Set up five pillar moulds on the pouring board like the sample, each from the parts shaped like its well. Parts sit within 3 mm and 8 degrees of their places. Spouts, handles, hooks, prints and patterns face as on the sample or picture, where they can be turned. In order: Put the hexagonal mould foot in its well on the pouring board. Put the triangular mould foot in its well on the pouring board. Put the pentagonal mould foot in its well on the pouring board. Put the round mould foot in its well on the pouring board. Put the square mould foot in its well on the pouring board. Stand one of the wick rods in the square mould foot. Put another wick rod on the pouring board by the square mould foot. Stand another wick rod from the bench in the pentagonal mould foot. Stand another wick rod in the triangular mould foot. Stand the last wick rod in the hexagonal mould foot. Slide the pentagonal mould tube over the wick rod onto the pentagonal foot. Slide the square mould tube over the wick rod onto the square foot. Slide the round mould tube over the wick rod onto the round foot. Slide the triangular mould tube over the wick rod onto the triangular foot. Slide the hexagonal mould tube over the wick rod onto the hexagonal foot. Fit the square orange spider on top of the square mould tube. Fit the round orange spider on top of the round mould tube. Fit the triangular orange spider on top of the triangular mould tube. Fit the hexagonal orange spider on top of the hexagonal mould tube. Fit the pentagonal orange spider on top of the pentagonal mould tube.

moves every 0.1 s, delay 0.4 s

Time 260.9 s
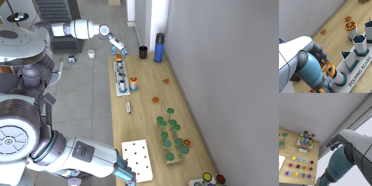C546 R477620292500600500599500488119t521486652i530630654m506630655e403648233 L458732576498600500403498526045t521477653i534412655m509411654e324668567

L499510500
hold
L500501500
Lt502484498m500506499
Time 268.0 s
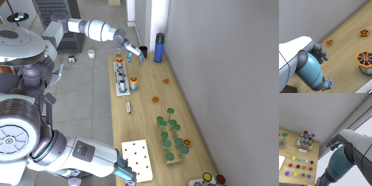C546 R477620292500600500599500488119t521486652i530630654m506630655e403648233 L495731552499600499400499501060t521482653i534402655m509401655e358656574

L550520493501483499500t501490500i499504500m500504499
L549519493501482499500t500498500i500502500m500502500e562500481
L549518493501482499500t500496500i500503500m500503500e560501478
L550519492501482499500t500503500i500501500m500500501e560505474
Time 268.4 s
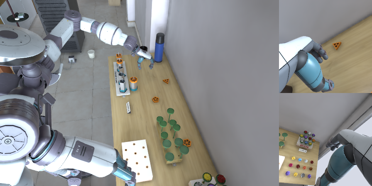C546 R477620292500600500599500488119t521486652i530630654m506630655e403648233 L516738548499600499403499476067t521486653i534398655m509398655e384651573

L548523492501483500500e558510471
L545523493501484500500m500499500e554512469
L539525495501486499500t500501500e547514470
L527524497501490499500
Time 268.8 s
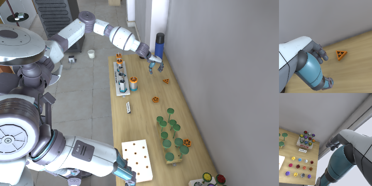C546 R477620292500600500599500488119t521486652i530630654m506630655e403648233 L537746545499600499412499452058t522480653i534402655m509402655e409651565

L515521498501494500500
L506511500
hold
L500500501501500499500
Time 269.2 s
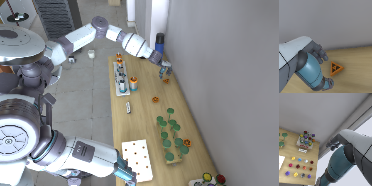C546 R478620292500600500599500488119t521486652i530630654m506630655e403648233 L556755542499600499426499433060t522482653i533402655m509402655e432655553

hold
hold
L500506500
L500512500
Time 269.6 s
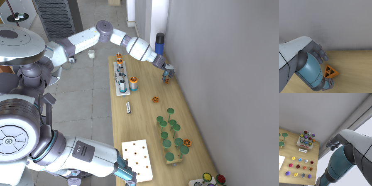C546 R477620292500600500599500488119t521486652i530630654m506630655e403648233 L560761542499600499429499429060t522482653i533402655m509401655e438659549

L500514500
L500511500
L500506500
hold
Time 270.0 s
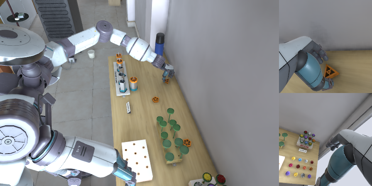C546 R477620292500600500599500488119t521486652i530630654m506630655e403648233 L560762542500600500429500429060t522482653i533402655m509401655e438659548

hold
hold
hold
hold
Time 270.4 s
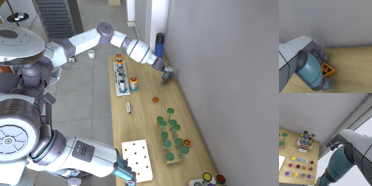C546 R477620292500600500599500488119t521486652i530630654m506630655e403648233 L560766542500600500429500429060t522482653i533402655m509401655e439662548

L499500500
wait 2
L500500500
hold
Lt500497500i500503500m500504500
L500501500t500495500i500505500m500505500
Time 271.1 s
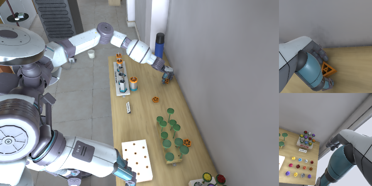C546 R477620292500600500599500488119t521486652i530630654m506630655e403648233 L560766542500600500429500429060t522482653i533402655m509401655e438662548

Lm500505500
L501501500t500496500i500505500m500505500
Lt500496500i500505500m500505500
Li500505500m500505500
Lt500496500i500505500m500505500
Lt500496500i500505500m500505500
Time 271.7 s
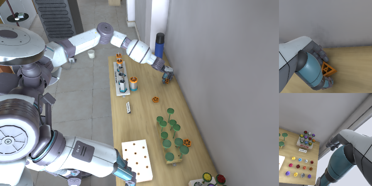C546 R477620292500600500599500488119t521486652i530630654m506630655e403648233 L560767542500600500429500429051t522478653i533407655m509406655e438662548

Lt500495500i500505500m500505500
Lt500495500i500505500m500505500
L500501500t500495500i500505500m500505500
Lt500499500i501500500m500506500
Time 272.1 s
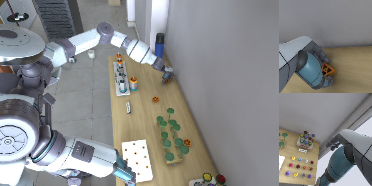C546 R477620292500600500599500488119t521486652i530630654m506630655e403648233 L560767542500600500429500429042t522475653i533413655m509413655e439662548

Lt500496499i500501499m500501499
Lt500492498i499503499m500502498
L499496500t501488498i499505499m500503498
L498487501e496490504
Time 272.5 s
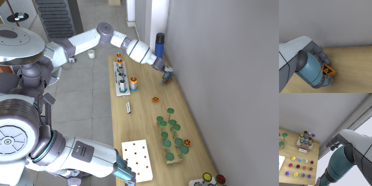C546 R477620292500600500599500488119t521486652i530630654m506630655e403648233 L560766542500600500429500429035t522473654i534418655m509418655e439662548

L490478502500502500500i499506499m500505499e487484511
L477472503500505500500e474482520
L464471505500507500500t500491498e459482528
L454473507500509500500e450485531
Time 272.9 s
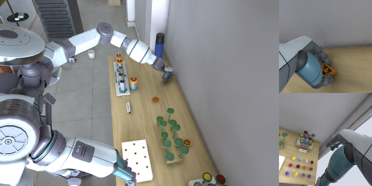C546 R477620292500600500599500488119t521486652i530630654m506630655e403648233 L559766542500600500429500429032t522471653i534418655m509418654e438662548

L450477508499509500500e446488530
L449478508499510500500e442491528
L449480507499510501500e440494525
L448480507499510501500e440497521
